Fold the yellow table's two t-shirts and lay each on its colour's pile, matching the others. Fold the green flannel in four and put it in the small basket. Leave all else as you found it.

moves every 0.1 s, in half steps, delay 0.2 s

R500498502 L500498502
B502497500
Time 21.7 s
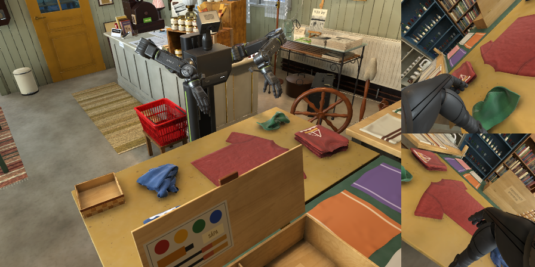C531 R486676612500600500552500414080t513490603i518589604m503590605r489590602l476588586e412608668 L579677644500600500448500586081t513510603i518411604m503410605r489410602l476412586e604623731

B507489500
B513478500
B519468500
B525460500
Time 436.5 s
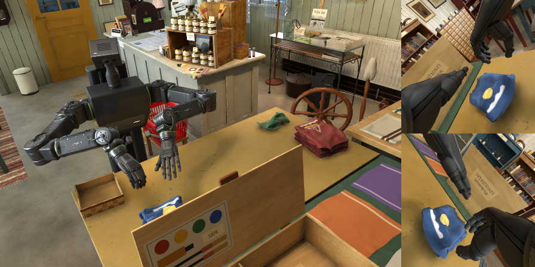C531 R426676467509598482576481438035t513515604i518563606m503564605r489564602l476565592e330653497 L453676481509598482494518598025t549414563i522381582m504372586r485381585l467398573e491648574

R486496492502494500500 L505512474492496500500
R484496491502492500500 L505514470492494500500
R484498491502492500500 L507516470492494500500
R484498491502494500500 L505516470490494500500
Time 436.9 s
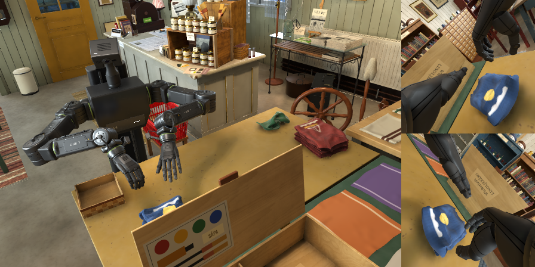C531 R424675466510598483577482439035t513515604i518563606m503564605r489564602l476565592e328653497 L454677478509598480492521598025t547413562i522380581m504371586r485378582l467397571e490649573

R482496491502494500500 L507518470490494500500
R482496491502492500500 L507518468490494500500
R482496489502492500500 L507520468490492500500
R480496489502492500500 L507522468488492498500
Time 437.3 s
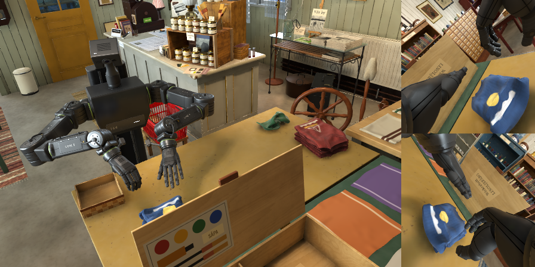C531 R422675464510598485580483442035t513515604i518563606m503564605r489564602l476565592e326653497 L455680472510596475489526596025t547413562i522380581m504371586r485378582l467397571e488652570

R480496489502490498500 L507524468488492498500e484516485
R480496487502490498500 L505526468488492500500
R480496487502490500500 L507528468488492500500
R478496487502490500500 L505530470488492500500
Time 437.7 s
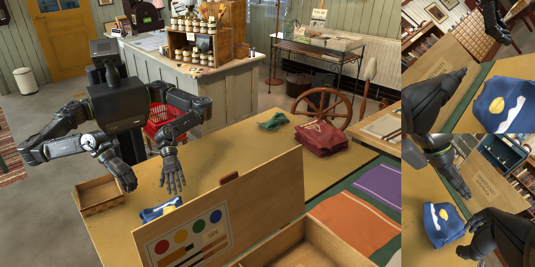C531 R418675462511598487583483447035t513515604i518563606m503564605r489564602l476565592e323653498 L456684466512595470485532594025t547413562i522380581m504371586r485378582l467397571e485655567

R480496487502490500500 L507532472486490500500
R480494487502490500500 L505534474486490500500
R478494487502490500500 L505534476486490500500
R478494489502490500500 L505534480486490500500
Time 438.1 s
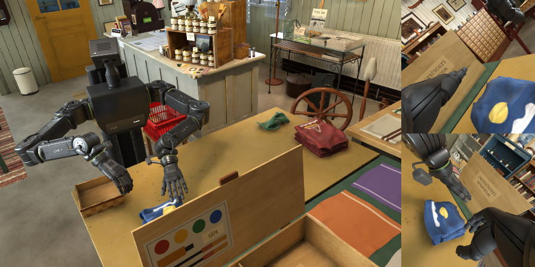C531 R415674459512599489586484452035t513515604i518563606m503564605r489564602l476565592e320654498 L458690460513592464480538590025t547413562i522380581m504371586r485378582l467397571e482659565

R480496489504488500500 L503536484486492500500
R480496489504488500500 L504536488486490500500
R480496487504490498500 L502538492486490500500
R482494489502490498500 L502536496486492500500
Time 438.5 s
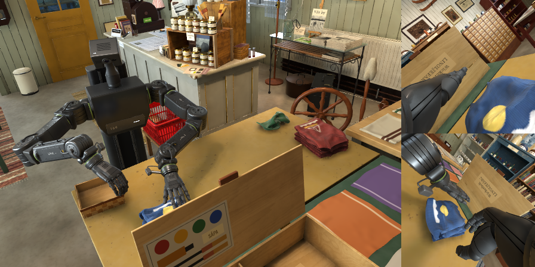C531 R411674457513599491589484457035t513515604i518563606m503564605r489564602l476565592e318654499 L459696455516589457474546585025t547413562i522380581m504371586r485378582l467397571e478665563

R482496489502492500500 L500534500490494500500e486526498
R484496491500492500500 L500534502494496500500e488518498
R484496491500492500500 L500534502
R486496492500492500500 L500536502
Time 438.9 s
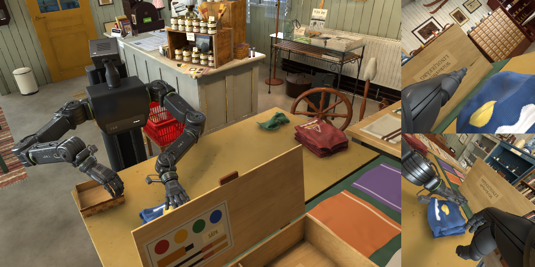C531 R408673455514599494591484462035t513515604i518563606m503564605r489564602l476565592e317654499 L459702453518586452470552580025t547413562i522380581m504371586r485378582l467397571e476671563

R486496492500494500500 L500534502
R488496494500494500500 L502534502
R488496496 L500532504
R488496496500494502500 L500530504
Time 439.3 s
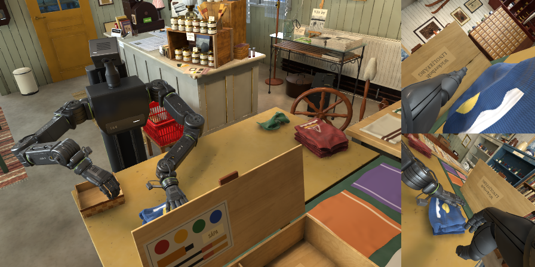C531 R405673453515599495593485467035t513515604i518563606m503564605r489564602l476565592e316654499 L459708453519585451469553579025t547413562i522380581m504371586r485378582l467397571e474674563

R490496496 L500530504
R492494496500494500500 L500528502
R492494496 L500528502
R492496496500496500500 L500528502
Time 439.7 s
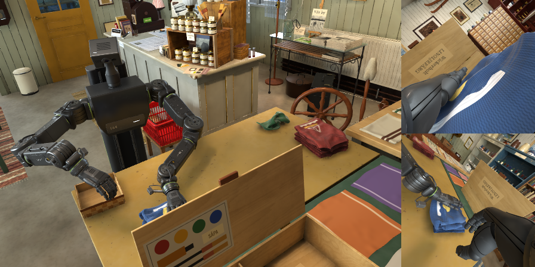C531 R403673451514599496594485470035t513515604i518563606m503564605r489564602l476565592e316654499 L459715453519585451469553579025t547413562i522380581m504371586r485378582l467397571e473678563

L500518504
R496498502498498500500
Lt499500500
R500498502 L502500502
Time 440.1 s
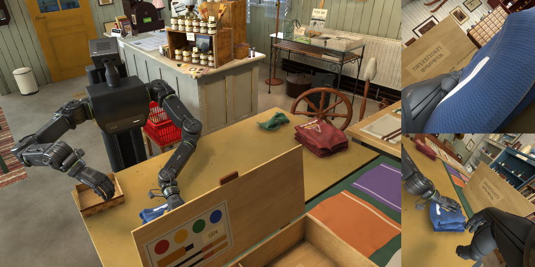C531 R401672450514599496595485472035t513515604i518563606m503564605r489564602l476565592e316654499 L459720453519585451469553579025t547413562i522380581m504371586r485378582l467397571e471680563

hold
hold
Lt501500500
hold
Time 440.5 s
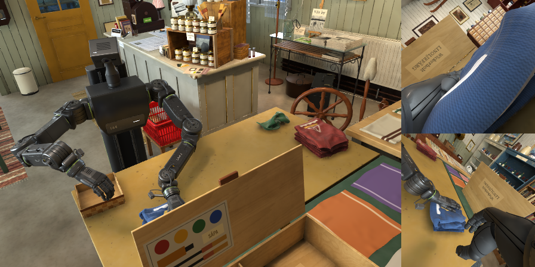C531 R401672450515599496595485473035t513515604i518563606m503564605r489564602l476565592e316655499 L459720453519585451469553579025t546413562i522380581m504371586r485378582l467397571e471680563

R502498504
R502498506
hold
hold
hold
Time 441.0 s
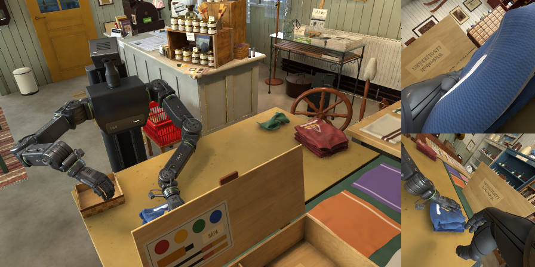C531 R401672450515599496595485473035t513515604i518563606m503564605r489564602l476565592e316654499 L459720453519585451469553579025t547413562i522380581m504371586r485378582l467397571e471680563

L500502502
L500508502
L500510502
R502498502 L502512502
hold
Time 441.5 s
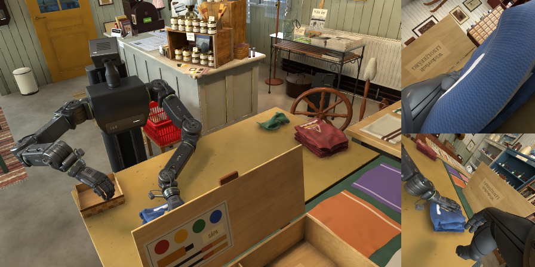C531 R401672450515599496595485473035t513515604i518563606m503564605r489564602l476565592e316655499 L459721453519585451469553579025t547413562i522380581m504371586r485378582l467397571e471681563

L502508502
hold
hold
L502494504l499500500e502492496
L502482504500500500500
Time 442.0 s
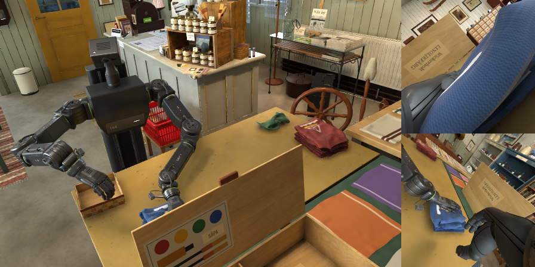C531 R401672450515599496595485473035t513515604i518563606m503564605r489564602l476565592e316654499 L459722453518585451469552579025t547413562i522380581m504371586r485378582l467397571e470681563

L502472504502500500500
L500466504504500500500
L500464506504500502500
L498466506506500502500l501500500
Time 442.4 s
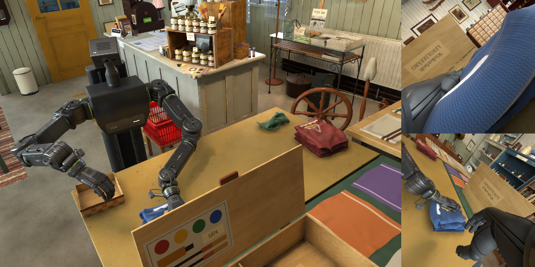C531 R401672450515599496595485473035t513515604i518563606m503564605r489564602l476565592e316654499 L459720453518586452469551580025t547413562i522380581m504371586r485378582l466397571e472679563

L498468506506500502500
L498470504506500502500
L494472502504500502500
L486474498
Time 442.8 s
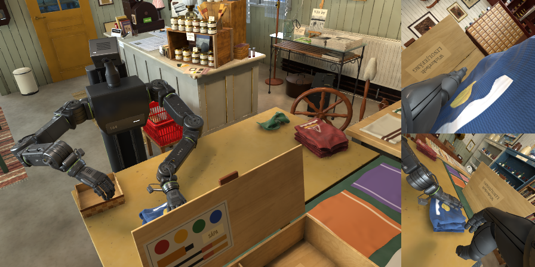C531 R401672450515599496595485473035t513515604i518563606m503564605r489564602l476565592e316654499 L459714454517588455468548582025t547413562i522380581m504371586r485378582l467397571e473675562

L474478489
L465482483
L459486481
L457490481
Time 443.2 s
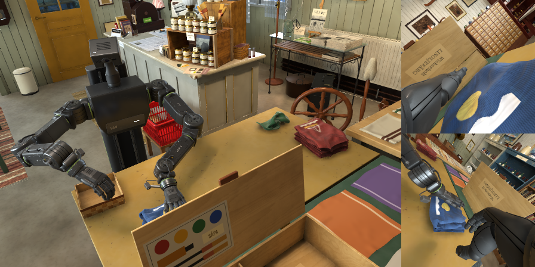C531 R401672450515599496595485473035t513515604i518563606m503564605r489564602l476565592e316654499 L457710454517589457468546583025t547413562i522380581m504371586r485378582l467397571e473673561

L457498481e457494471
L459506481
L463514483
L468518487
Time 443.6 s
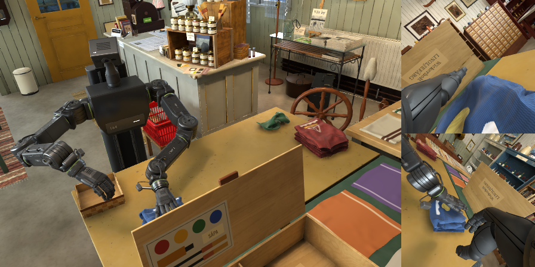C531 R401672450515599496595485473035t513515604i518563606m503564605r489564602l476565592e316654499 L449708449517589457468546583025t547413562i522380581m504371586r485378582l467397571e466672556

L480522493
L490522500
L500524502
L500528504
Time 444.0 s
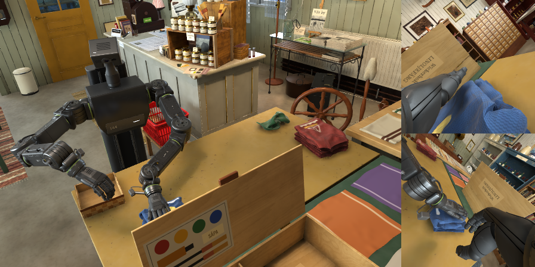C531 R401672450515599496595485473035t513515604i518563606m503564605r489564602l476565592e316654499 L443711446517589457468546583025t547413562i522380581m504371586r485378582l467397571e460673553

L500530504
L500530504
L502530502
L502528502
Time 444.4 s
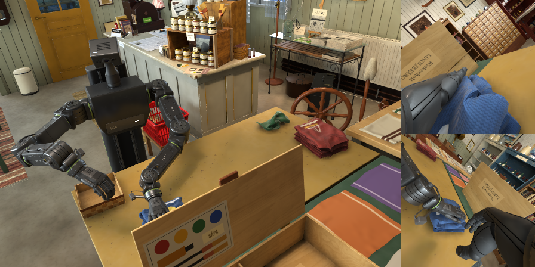C531 R401672450515599496595485473035t513515604i518563606m503564605r489564602l476565592e316654499 L442716446517589457468546583025t547413562i522380581m504371586r485378582l467397571e458676554

L500520504
L500508504
hold
hold
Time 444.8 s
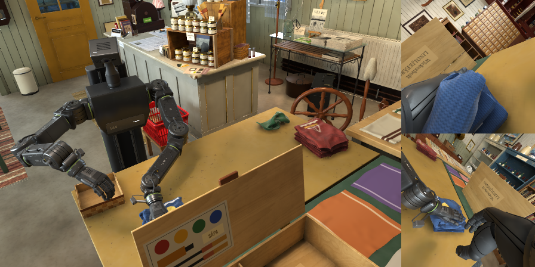C531 R401672450515599496595485473035t513515604i518563606m503564605r489564602l476565592e316654499 L442721446517589457468546583025t547413562i522380581m504371586r485378582l467397571e456678554

hold
L502502502
L502504502
hold
L500502504
hold
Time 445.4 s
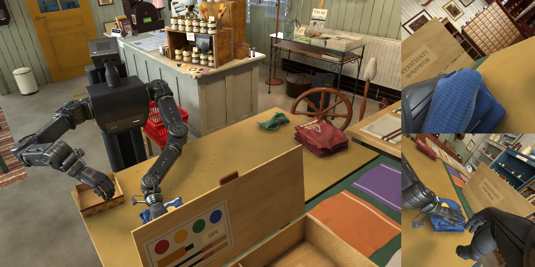C531 R401672450515599496595485473035t513515604i518563606m503564605r489564602l476565592e316654499 L442722446517589457468546583025t547413562i522380581m504371586r485378582l467397571e456679554

hold
L502502502
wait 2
R500498504 L502484504
R502498506500502500500 L502466504
R502498508 L502452506e518474497
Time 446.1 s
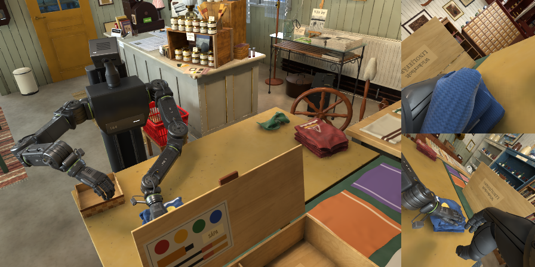C531 R401672450515599496595485473035t513515604i518563606m503564605r489564602l476565592e316654499 L442722446517589457468546583025t547413562i522379581m504371585r485378582l467397571e455679554

R502498512500504500500 L504446508
R502498512 L506444510
R502498512500504500500 L506444510
R504498512500504500500 L506444512
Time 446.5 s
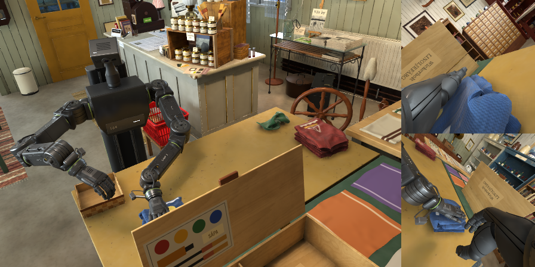C531 R401672451515599495595485471035t513515604i518563606m503564605r489564602l476565592e315654499 L443714447517589457468546583025t547413562i522380581m504371585r485378582l467397571e459675554

R504498512500504500500 L506444512
R504498514500504500500 L508446514502502500500
R505498516500506500500 L509448516504504500500
R505498518500508500500 L511448520508508502500
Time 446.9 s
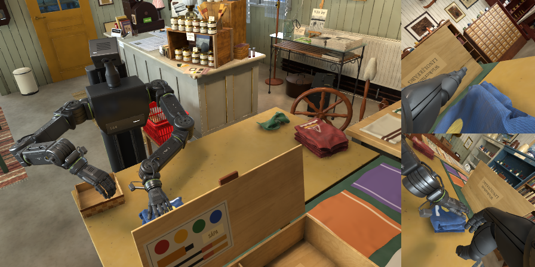C531 R402672453515599495594485469035t513515604i518563606m503564605r489564602l476565592e314654500 L444706448517589457468547583025t547413562i522380581m504371585r485378582l467397571e463671555

R507498518500508500500 L513448526510512502500e536462511
R507500520500510500500 L515448533512514502500
R509500520500510500500 L515450541514516502500
R509502522500510500500 L516450547514516504500
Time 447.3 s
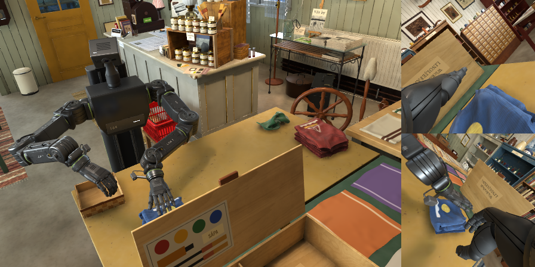C531 R403672455514599495592485465035t513515604i518563606m503564605r489564602l476565592e313654500 L446696452514591460472542586025t547413562i522380581m504371586r485378582l467397571e469666556

R509502522500510500500 L518450551514516504500
R509502522500510500500e498490500 L518454557514514502500
R511500522500510500500e500494500 L520456561514514502500
R511500522500508500500e504492498 L520462563512514502500
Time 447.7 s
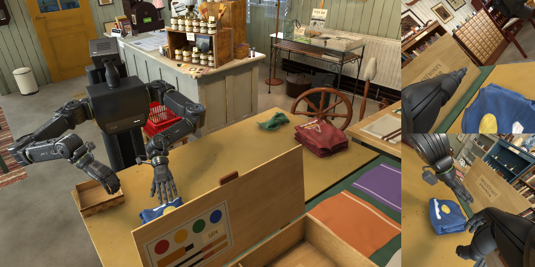C531 R404673459514599494590485459035t513515604i518563606m503564605r489564602l476565592e312654500 L448687460509594467480534592025t547413562i522380581m504371585r485378582l467397571e477660561

R513502524500508500500e506500498 L520466565512514502500
R513502522500508500500 L520470565512514502500
R511502522500508500500 L520472567512512502500
R511502522500508500500 L520476565512512502500
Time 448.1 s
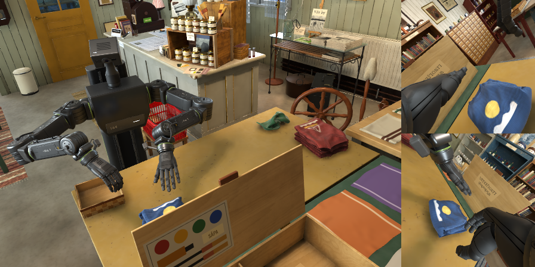C531 R406673462514599493588485454035t513515604i518563606m503564605r489564602l476565592e312653500 L451681469506596472487528595025t547413562i522380581m504371585r485378582l467397571e486655568

R511504520500508500500 L520480565512510502500
R511502520500506500500 L518482563510510502500
R509502518500506500500 L518486561510510502500
R509502518500506500500 L516488559508510502500
